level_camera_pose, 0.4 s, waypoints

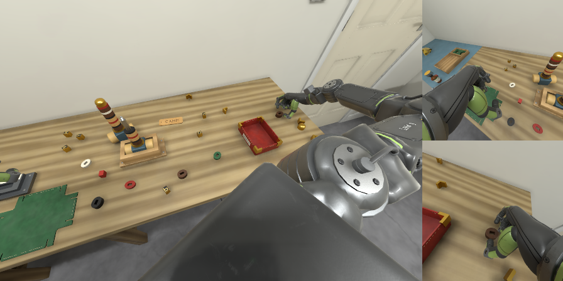R 328 525 555, -37 92 -13, -31 0 95, 26, tips 16 18 107, 16 76 108, 6 44 74, -10 40 66, -21 39 59. L -437 309 156, 16 92 36, 91 0 -41, 30, tips 16 -16 107, 16 -78 107, 6 -43 74, -10 -40 66, -21 -39 60. Base. Head -41 53. Camera 546, 0 80 60, 100 0 0
R582631389463592487469500595026t500500500i500500500m500500500r500500500l500500500 L391577289516592536591500459030t500500500i500500500m500500500r500500500l500500500 B500500500 E500500

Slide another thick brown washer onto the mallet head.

R582635389463592488469500595026r500500499
